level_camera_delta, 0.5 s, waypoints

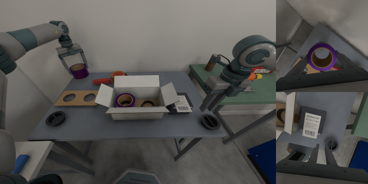R 313 371 273, -1 100 0, 99 1 11, 26. L -435 394 638, 0 100 0, 69 0 73, 112. Base. Camera 503, 0 70 71, 100 0 0

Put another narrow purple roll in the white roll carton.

R569546491501490499500 L621415434500500500497 B500500500
